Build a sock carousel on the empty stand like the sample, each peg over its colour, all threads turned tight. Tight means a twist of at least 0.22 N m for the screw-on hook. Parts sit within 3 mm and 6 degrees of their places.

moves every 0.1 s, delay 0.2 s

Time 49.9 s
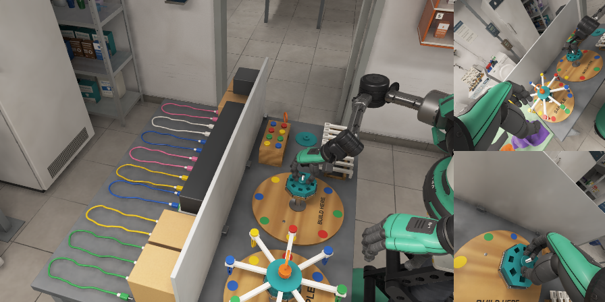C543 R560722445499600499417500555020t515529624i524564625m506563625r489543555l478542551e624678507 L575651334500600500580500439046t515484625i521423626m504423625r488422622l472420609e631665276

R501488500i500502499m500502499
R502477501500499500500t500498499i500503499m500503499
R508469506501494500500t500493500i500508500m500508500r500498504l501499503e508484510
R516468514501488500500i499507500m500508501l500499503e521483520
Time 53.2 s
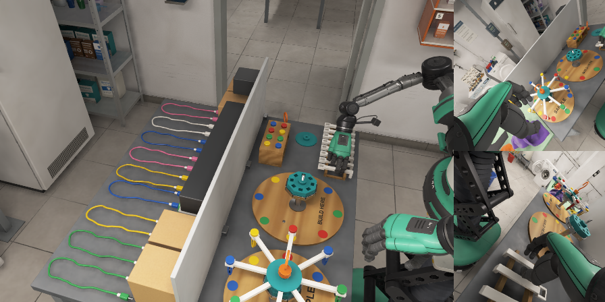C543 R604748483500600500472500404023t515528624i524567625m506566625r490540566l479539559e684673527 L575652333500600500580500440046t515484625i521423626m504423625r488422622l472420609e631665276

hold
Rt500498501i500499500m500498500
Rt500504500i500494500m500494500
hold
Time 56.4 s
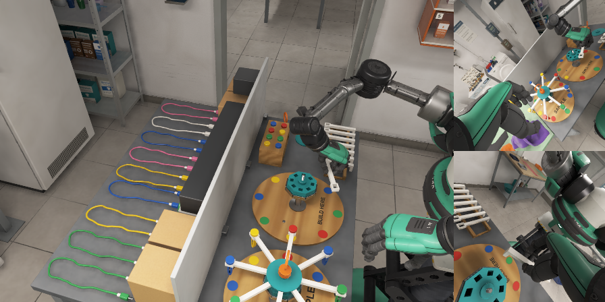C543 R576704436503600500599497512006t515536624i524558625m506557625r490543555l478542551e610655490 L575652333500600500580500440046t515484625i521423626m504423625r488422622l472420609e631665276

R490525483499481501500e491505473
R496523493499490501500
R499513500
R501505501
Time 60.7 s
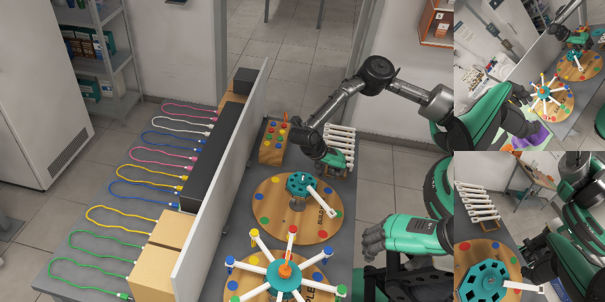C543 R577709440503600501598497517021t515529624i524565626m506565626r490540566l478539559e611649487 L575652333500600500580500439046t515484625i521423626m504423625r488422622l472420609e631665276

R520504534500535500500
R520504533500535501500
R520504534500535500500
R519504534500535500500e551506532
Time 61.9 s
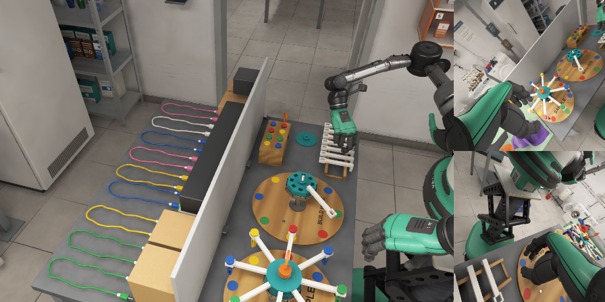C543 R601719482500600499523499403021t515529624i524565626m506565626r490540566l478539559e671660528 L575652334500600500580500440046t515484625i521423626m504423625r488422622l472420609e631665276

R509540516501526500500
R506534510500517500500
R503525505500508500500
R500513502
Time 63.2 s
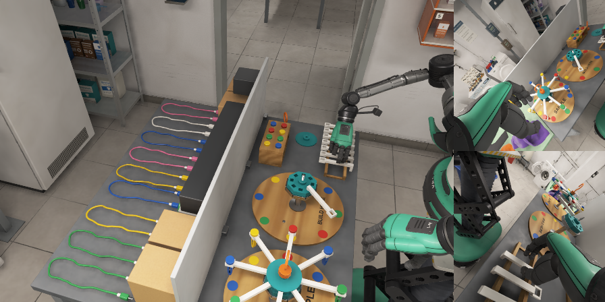C543 R607744492500600500472500404021t515529624i524565626m506565626r490540566l478539559e689670526 L575652334500600500580500439046t515484625i521423626m504423625r488422622l472420609e631665276

R500512500
hold
hold
hold
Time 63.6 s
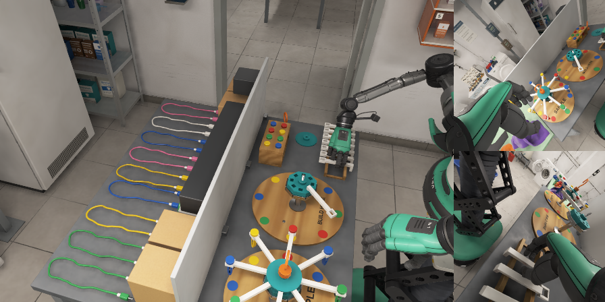C543 R606749492500600501472501404021t515529624i524565626m506565626r490540566l478539559e687670527 L575652334500600500580500440046t515484625i521423626m504423625r488422622l472420609e631665276

hold
R500500500t500503500i500496500m500496500
Rt500505500i500494500m500494500
Rt500505500i500494500m500494500
Rt500505500i500494500m500494500
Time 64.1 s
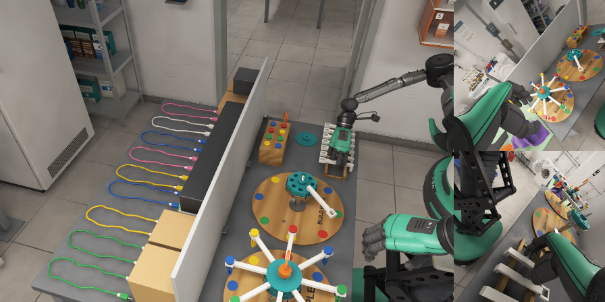C543 R606749492500600501472501404020t515529624i524564626m506564626r490540566l478539559e687670527 L575652334500600500580500440046t515484625i521423626m504423625r488422622l472420609e631665276

Rt500505500i500494500m500494500
Rt500500499m500498500
Rt501509497i499496498m500496497r500500499l501500499
Rt502518493i498493496m499493495r500500497l501500497
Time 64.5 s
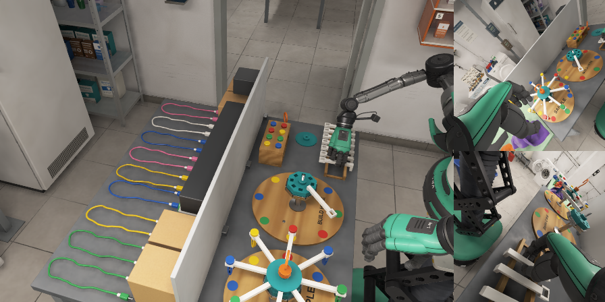C543 R606749492500600501472501404009t515533625i524557626m506558626r490540566l478539559e687670527 L575652333500600500580500440046t515484625i521423626m504423625r488422622l472420609e631665276

R500498500t503525490i498491495m499490494
R500489500t503523491i498490496r500500497l501500497
R500477499i498489496r500500497l501500498
R499463498500498500500t502521492r500500497l500500498
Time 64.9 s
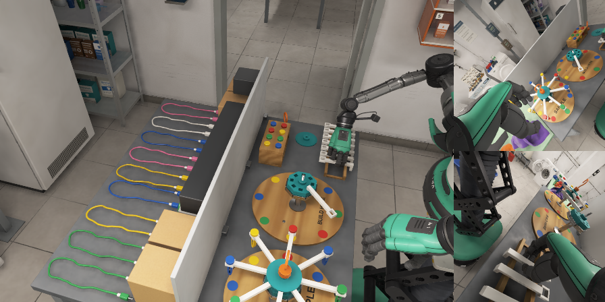C543 R606749492500600501472501404007t515535624i524557625m506557625r490540564l479539557e687670527 L575652334500600500580500440046t515484625i521423626m504423625r488422622l472420609e631665276

R497453495499494500500r500500497l500500498
R493445491499487500500
R489443487500481499500r500501497l500501498
R483445479500477499500
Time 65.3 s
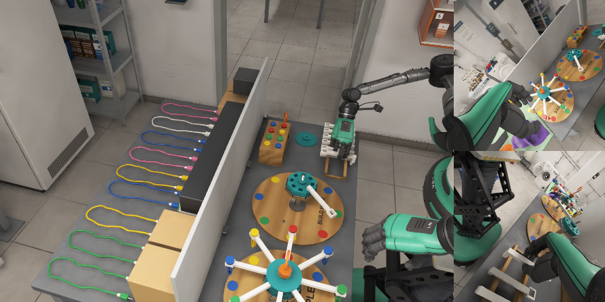C543 R606735491499600500475500403006t515535624i524556625m506557625r490540560l479539554e690670526 L575651334500600500580500440046t515484625i521423626m504423625r488422622l472420609e631665276

R477451471499474500500
R470463462499472500500r499501499l500501499
R465476456499470499500
R462486451499469499500e420478479
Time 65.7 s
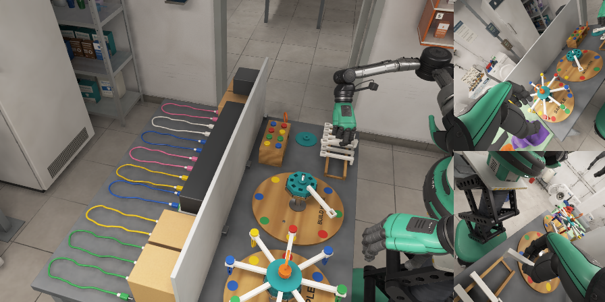C543 R599713483499600499506500400006t515535624i524556625m506557625r491541558l479540552e675663528 L575652334500600500580500440046t515484625i521423626m504423625r488422622l472420609e631665276

R460490450499468500500r500501499l500501499e422483470
R460492450499468500500e424488460
R461494450499469500500e429493452
R462496449500470500500e434496443
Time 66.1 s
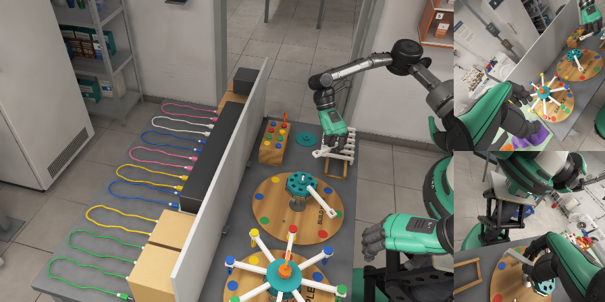C543 R584705464501600498548498412006t515535624i524556625m506557625r490541557l478542552e643654520 L575652334500600500580500440046t515484625i521423626m504423625r488422622l472420609e631665276

R461498449500471500500e441501434
R461501450500473500500e448506427
R462505452500476500500e459511423
R470514461500480501500e469515430
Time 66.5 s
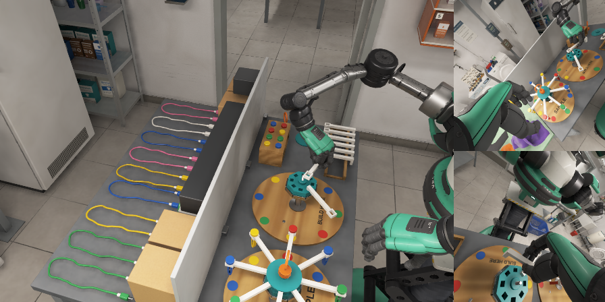C543 R568704443503600498581496441006t515535624i524556625m506557625r490542556l478542551e615652497 L575652334500600500580500440046t515484625i521423626m504423625r488422622l472420609e631665276

R478524472500485501500e481521444
R488526486500491501500e491522468
R496524496500496501500e495519488
R499514502501499501500e499511499
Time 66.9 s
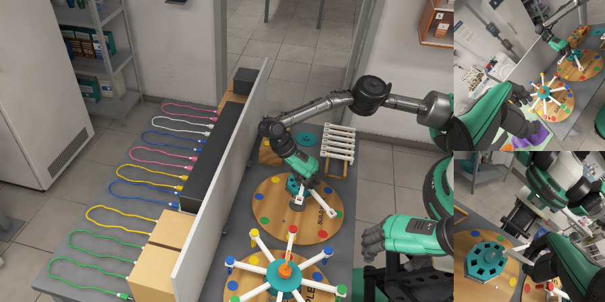C543 R555709426504600498595495468006t515535624i524556625m506557625r490542556l478542551e602658468 L575652333500600500580500440046t515484625i521423626m504423625r488422622l472420609e631665276

hold
hold
hold
R501501500
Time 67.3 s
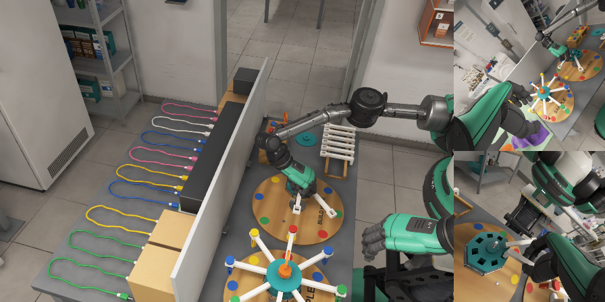C543 R554715425504600499596496471006t515535624i524556625m506557625r490542556l478542551e601664465 L575652334500600500580500440046t515484625i521423626m504423625r488422622l472420609e631665276

R501503500501501501500
R501508501
R500511501
R500508500
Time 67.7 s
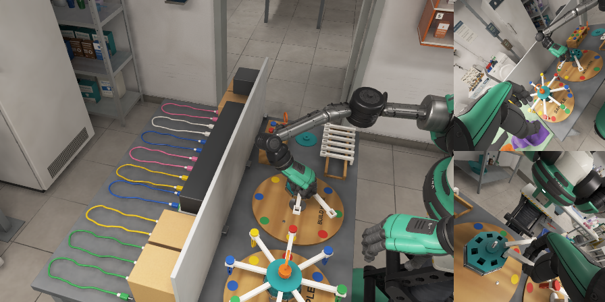C543 R554716425503600499596497471006t515535624i524556625m506557625r490542556l478542551e601664465 L575652333500600500580500440046t515484625i521423626m504423625r488422622l472420609e631665276

Ri497488495m499490496r500501499
hold
hold
R501503500500499499500
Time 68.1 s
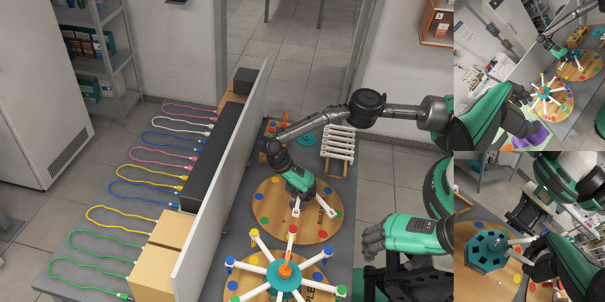C543 R554719425503600500595497470006t515535624i524556625m506557625r490542556l478542551e601665466 L575652333500600500580500440046t515484625i521423626m504423625r488422622l472420609e631665276

R501507500501499499500
R500510500
R500509500
hold
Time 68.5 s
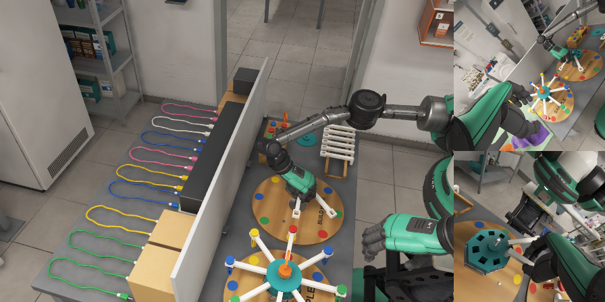C543 R555720425504600500596496471006t515535624i524556625m506557626r490543556l478542551e601666465 L575652334500600500580500440046t515484625i521423626m504423625r488422622l472420609e631665276

R500502501
hold
hold
Rt502516494i498491496m500492496
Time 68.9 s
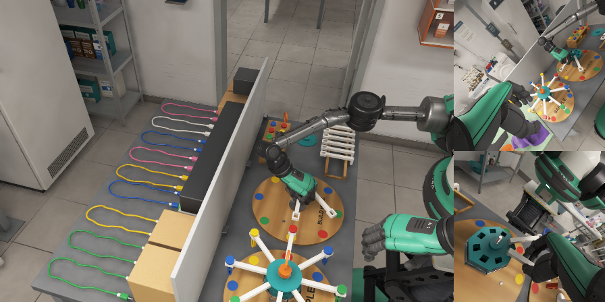C543 R554723426504600501596497471006t515535624i524556625m506557626r490543556l478542551e601668465 L575652334500600500580500440046t515484625i521423626m504423625r488422622l472420609e631665276

Rt501506499i499497499m500497499
Rt500499500i500501500m500501500
Rt500499500i500501500
Rt500499500i500502500m500502500
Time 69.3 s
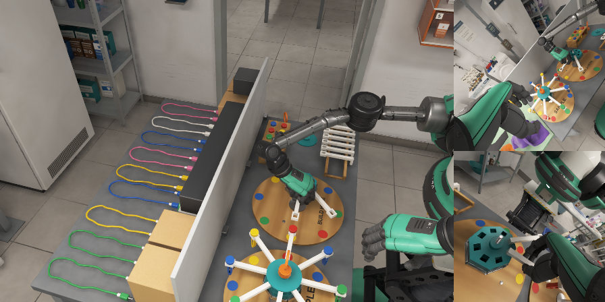C543 R554723426504600501596497471010t515533624i524558625m506558626r490543556l478542551e601668464 L575652333500600500580500440046t515484625i521423626m504423625r488422622l472420609e631665276

Rt500498500i500502500m500502500
Rt500495500i500506500m500507500r500499501l500499501
Rr500499502l500500503
Rt500498500m500504500r500500505l500499504
Rr500499504l501498506
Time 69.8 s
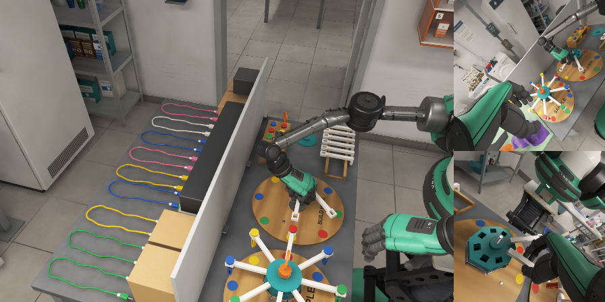C543 R554723426504600501596497471017t514530624i524562625m506563626r490542556l478542551e601668464 L575652333500600500580500440046t515484625i521423626m504423625r488422622l472420609e631665276

R501498500r500498507
R501488500r500499505l500499502
R502476502500501500500r500499504l500500502
R509467512500506500500r500500502e505482526
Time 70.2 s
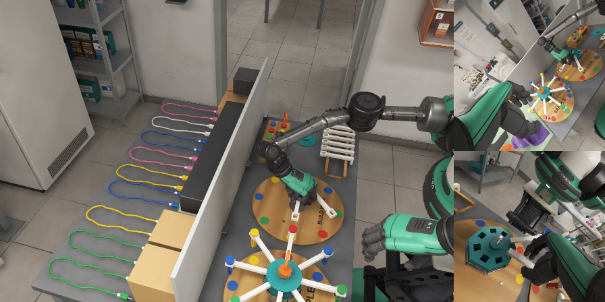C543 R555723426504600501596497471021t515529624i524564625m506565626r490541562l478540557e601668465 L575652333500600500580500440046t515484625i521423626m504423625r488422622l472420609e631665276

R517466524500512500500e514478548
R528476540500519500500e526483570
R536488550500524500500l501499501e539491580
R541498556499528500500e551499581
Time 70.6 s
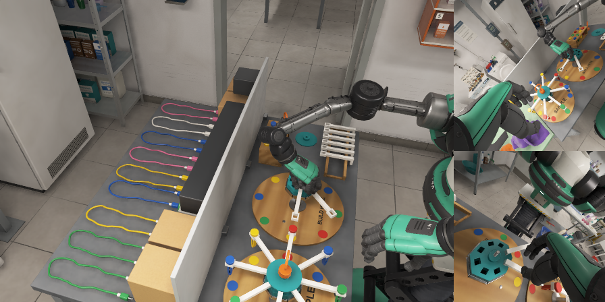C543 R558711430504600501593497464021t515529624i524564625m506565626r490540566l478540559e603661475 L575652333500600500580500440046t515484625i521423626m504423625r488422622l472420609e631665276

R541501556499531500500m501500499e559501572
R541505555500533500500e568503563
R541507554500534500500e575504553
R540509554500534500500
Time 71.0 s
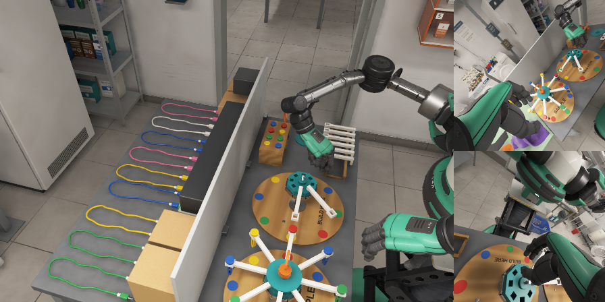C543 R573709452502600499573498432021t515529624i524564625m506565626r490540566l479539560e623659507 L575651334500600500580500439046t515484625i521423626m504423625r488422622l472420609e631665276

R539511553500534500500
R539519552500533500500
R537526550501532500500
R533535545501530499500
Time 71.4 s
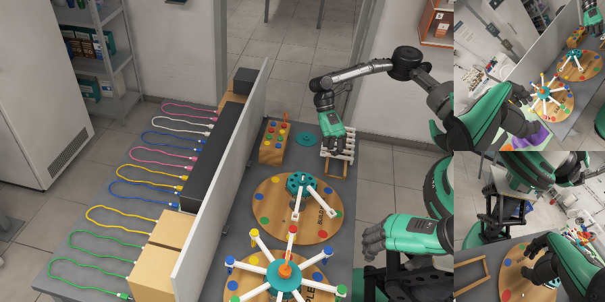C543 R589712474501600499532498405021t515529624i524564625m507565625r490540566l479539560e655662525 L575652334500600500580500439046t515484625i521423626m504423625r488422622l472420609e632665276

R529541540501527499500
R524543534501522500500
R519540527501517500500
R512534517501510500500
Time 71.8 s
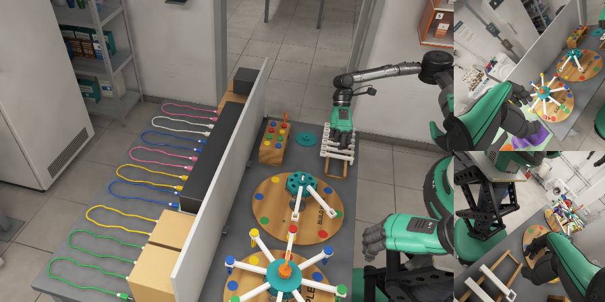C543 R605728494501600499485499401021t515529624i524564625m507565625r490540566l479539560e688669527 L575652334500600500580500440046t515484625i521423626m504423625r488422622l472420609e632665276

R507526509500505500500
R503514504
hold
hold
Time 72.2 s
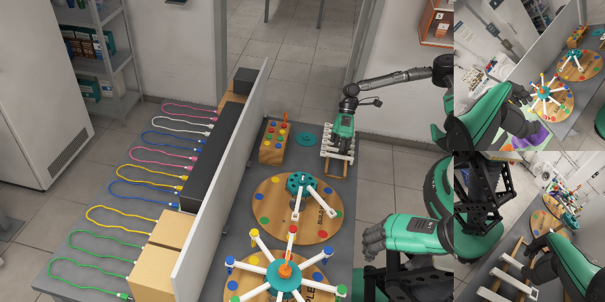C543 R609741501500600499473500404021t515529624i524564625m507565625r490540566l479539560e692669526 L575651334500600500580500440046t515484625i521423626m504423625r488422622l472420609e632665276

hold
R498506499501501500500
R498513499501501501500
R499518500
R499517501
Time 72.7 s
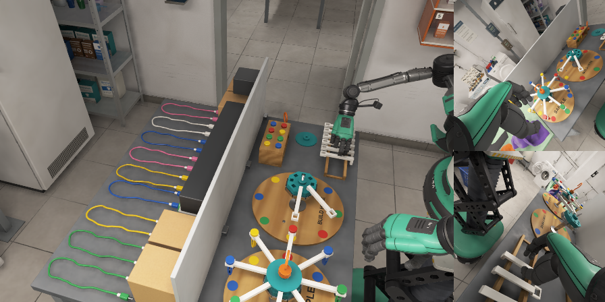C543 R609743501500600500472500404021t515529624i524564625m507565625r490540566l479539560e692670526 L575652334500600500580500439046t515484625i521423626m504423625r488422622l472420609e631665276

R500511500
hold
R500500500
hold
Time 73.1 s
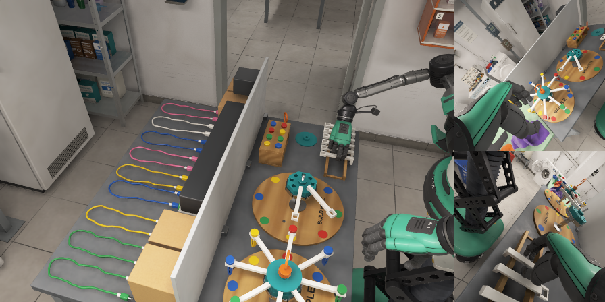C543 R609749501500600500471500404021t515529624i524564625m507565625r490540566l479539560e690670526 L575652334500600500580500440046t515484625i521423626m504423625r488422622l472420609e632665276

Rt500502500i500497500m500498500
Rt500505500i500495500m500496500
Ri500495500
Rt500504500i500495500m500496500
Rt500504500i500495500m500496500
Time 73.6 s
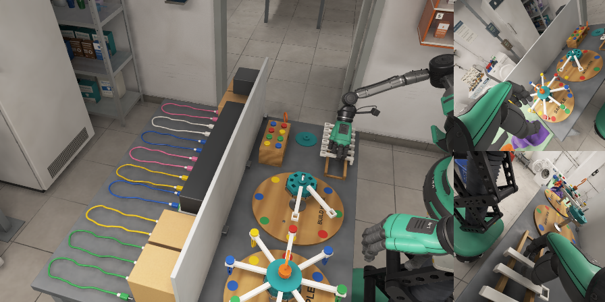C543 R609749501499600500471500404015t515532624i524561625m507562625r490540566l479539560e690670526 L575652334500600500580500440046t515484625i521423626m504423625r488422622l472420609e632665276

Rt500504500i500494500m500496500
Rt500499500i500500499m500495500
Rt501506498i499497498m499498499l500500499
Rt502515495i498493497m499496497r500500498l500500498
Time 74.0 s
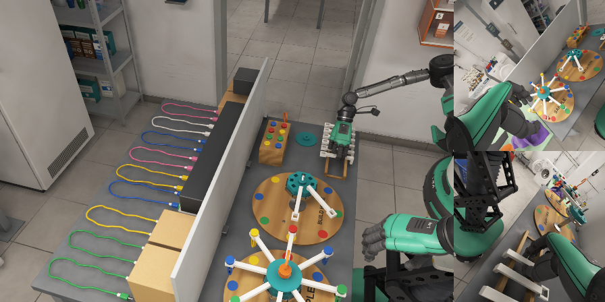C543 R609749501499600500471500404009t514534625i524557626m507559625r490540566l479539560e690670526 L575652333500600500580500440046t515484625i521423626m504423625r488422622l472420609e632665276

Rt503524491i498489496m499493495r500500497l501500497
R500498500t503523491m500491496r500500497
R500488499i498488496r500500497l501501497
R499476499m499491496r500500497
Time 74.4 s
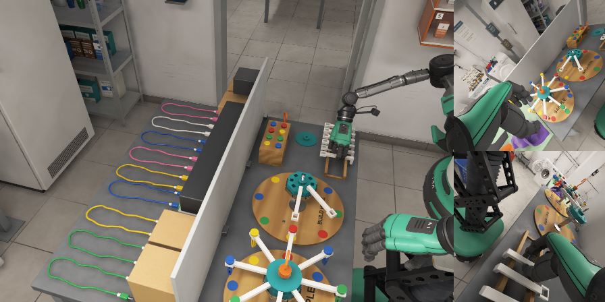C543 R609749501499600500471500404007t515535624i524557625m506558625r490540564l479539558e690670526 L575652334500600500580500440046t515484625i521423626m504423625r488422622l472420609e632665276

R496462496500498500500m499490495r500500497l500500498
R492453491500496500500t503521492r500500497l500500498
R485447485500494500500
R479446479499491499500r500501497l500501498
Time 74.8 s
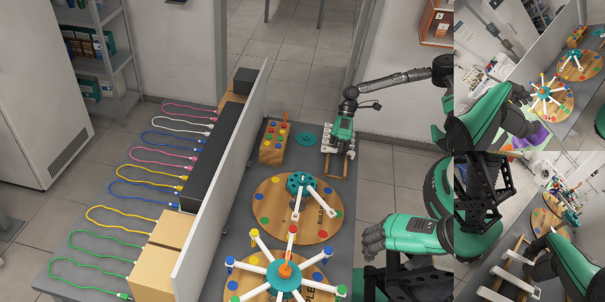C543 R608740500499600500472500404006t514536624i524556626m506558625r491540561l479540555e692669526 L575652334500600500580500440046t515484625i521423626m504423625r488422622l472420609e631665276

R472448473499488499500
R467454468499487500500e452487505 Le500500501
R462464463499486500500r499501499l500501499e444482502
R458473460499485500500
